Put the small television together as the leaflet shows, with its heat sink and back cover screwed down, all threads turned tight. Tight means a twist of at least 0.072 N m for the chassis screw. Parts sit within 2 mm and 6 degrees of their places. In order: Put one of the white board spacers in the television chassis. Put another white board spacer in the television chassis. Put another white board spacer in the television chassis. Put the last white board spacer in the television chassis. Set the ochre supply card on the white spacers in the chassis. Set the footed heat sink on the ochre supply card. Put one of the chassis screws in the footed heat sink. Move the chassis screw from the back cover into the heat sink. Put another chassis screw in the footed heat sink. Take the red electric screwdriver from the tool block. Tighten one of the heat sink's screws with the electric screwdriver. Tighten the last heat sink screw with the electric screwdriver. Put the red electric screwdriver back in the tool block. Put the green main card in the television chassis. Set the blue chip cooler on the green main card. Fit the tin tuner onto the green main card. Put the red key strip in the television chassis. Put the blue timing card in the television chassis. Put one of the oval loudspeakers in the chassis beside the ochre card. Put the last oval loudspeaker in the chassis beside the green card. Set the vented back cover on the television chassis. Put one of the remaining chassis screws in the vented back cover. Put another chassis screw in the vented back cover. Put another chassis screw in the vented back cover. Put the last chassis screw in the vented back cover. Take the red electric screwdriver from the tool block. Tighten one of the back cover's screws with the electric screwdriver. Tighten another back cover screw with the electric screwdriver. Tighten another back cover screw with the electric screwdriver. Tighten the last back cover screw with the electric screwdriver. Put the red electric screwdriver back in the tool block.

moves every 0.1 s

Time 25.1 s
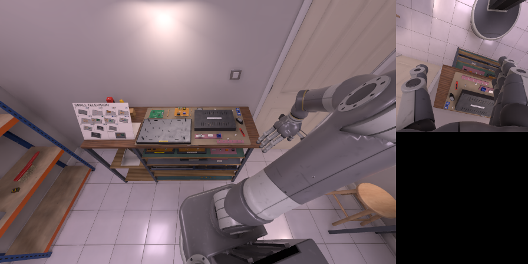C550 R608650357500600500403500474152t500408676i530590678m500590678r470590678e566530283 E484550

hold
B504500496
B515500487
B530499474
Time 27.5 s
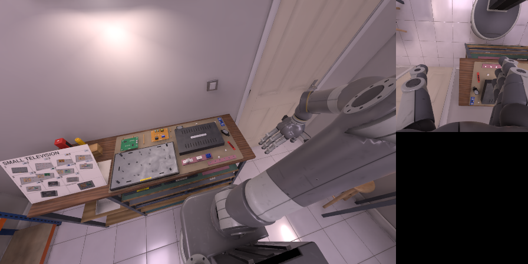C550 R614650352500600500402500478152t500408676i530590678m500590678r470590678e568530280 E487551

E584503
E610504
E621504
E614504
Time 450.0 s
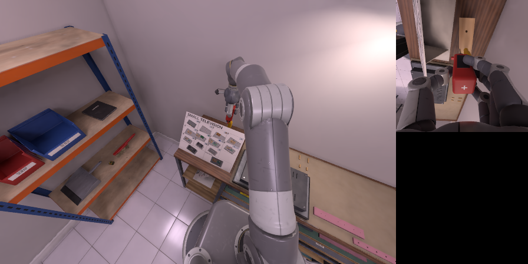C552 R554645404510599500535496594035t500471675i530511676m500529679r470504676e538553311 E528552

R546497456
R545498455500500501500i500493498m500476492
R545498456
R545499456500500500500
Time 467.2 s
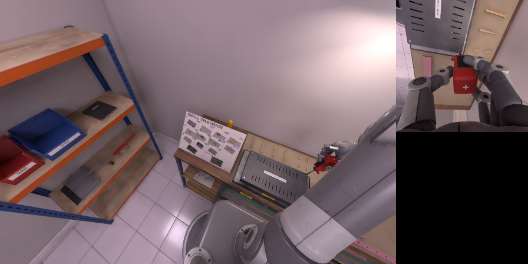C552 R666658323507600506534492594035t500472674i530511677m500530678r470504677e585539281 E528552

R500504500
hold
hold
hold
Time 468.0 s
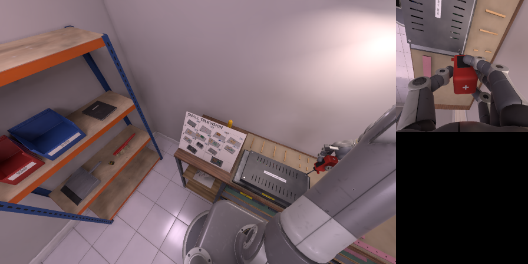C552 R667658323508600506533491594035t500472674i530511677m500531678r470504677e586539281 E528552

R499505500500502501500
hold
hold
hold
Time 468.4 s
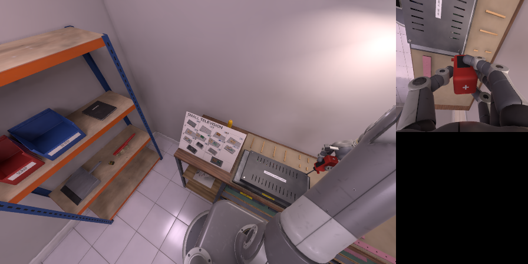C552 R666658323507600506533492594035t500472674i530511677m500531678r470504677e586539281 E528552

hold
hold
R500504500
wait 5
R499505500
hold
hold
hold
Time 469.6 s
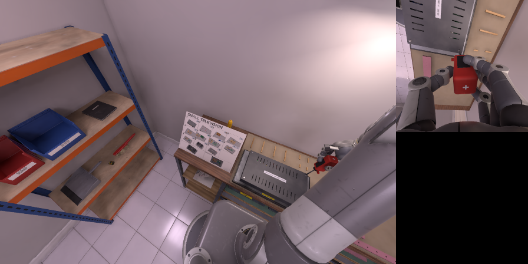C552 R666658323507600506533492594035t500472674i530511677m500531678r470504677e586539281 E528552

R500503500500498500500
R500500499500495500500
R499492499500496500500
R498483497
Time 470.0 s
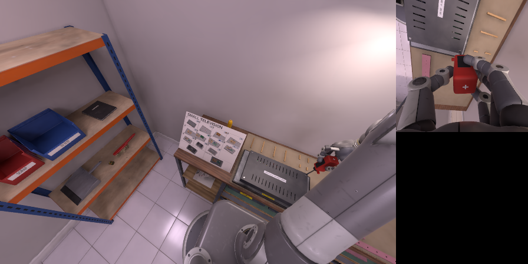C552 R666657323507600507528492596035t500472674i530511677m500531678r470504677e585539279 E528552

R493473488500501500500
R486470477500502500500
R475475466500502500500
R466482458500502500500
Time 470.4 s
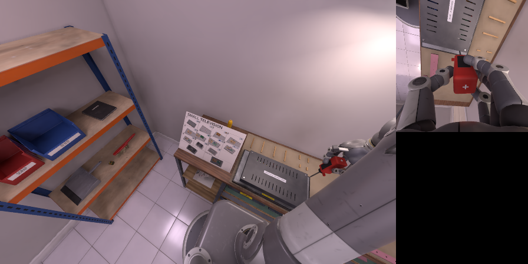C552 R660646314507600507530491595035t500472674i530511677m500531678r470504677e577531270 E528552

R460490455500502500500
R461497454499502500500
R475501456499502501500
R490504459499502501500
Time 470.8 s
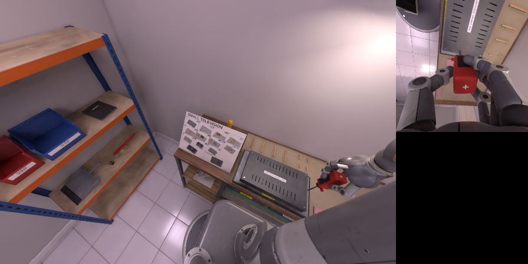C552 R645644294508599507532491594035t500472674i530511677m500531678r470504677e564524254 E528552

R497512465499502501500
R495518472
R493517479499501500500
R493513485
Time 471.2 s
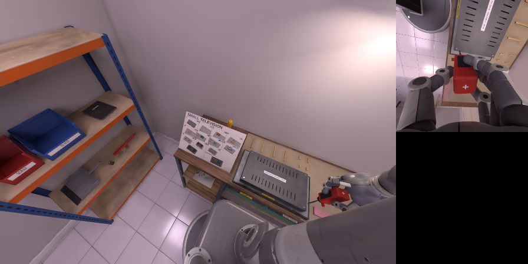C552 R642651281508600506534492594035t500472674i530511677m500531678r470503677e562523251 E528552

R496507492
hold
hold
hold
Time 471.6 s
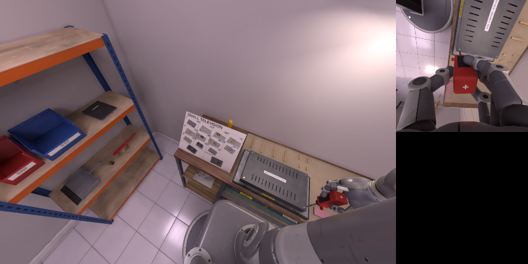C552 R641653279508600506535492593035t500472674i530511677m500531678r470503677e562523250 E528552

hold
hold
hold
R498503500
R497507500
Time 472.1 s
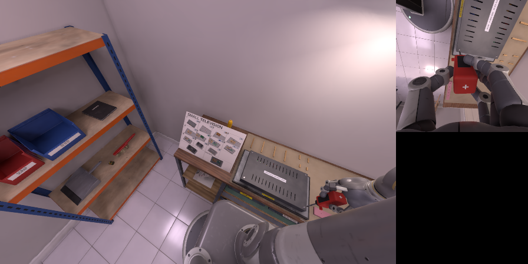C552 R641654279508600506535492594035t500472674i530511677m500531678r470503677e563523251 E528552

R498507500
R500505500
R500504499
R500503499
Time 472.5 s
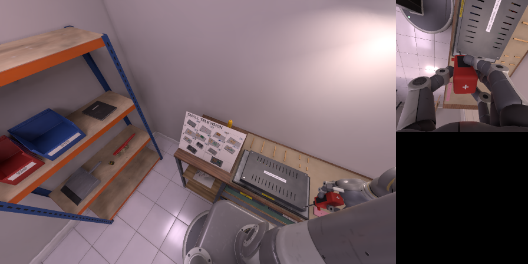C552 R641657279508600506535492593035t500472674i530511677m500531678r470503677e564523252 E528552

R499501500
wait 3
R500500500
R500502500
R500504500
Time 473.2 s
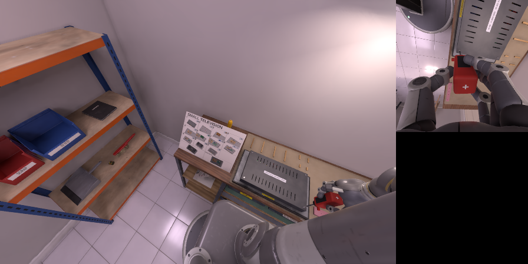C552 R641657279508600506535492593035t500472674i530511677m500531678r470503677e564524252 E528552

R500505500
R500504500
hold
hold
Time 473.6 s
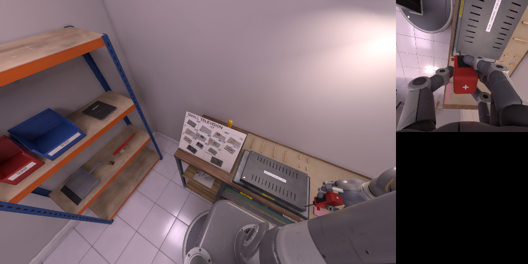C552 R641657279508600506535492593035t500472674i530511677m500531678r470503677e565524253 E528552

hold
hold
hold
hold
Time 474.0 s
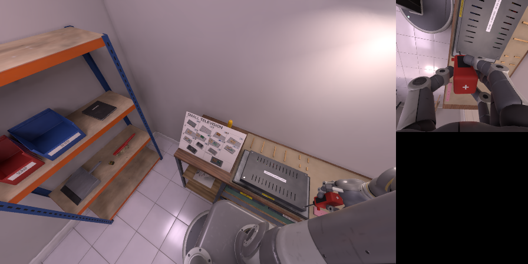C552 R641657279508600506535492593035t500472674i530511677m500531678r470503677e565524253 E528552

hold
hold
hold
hold
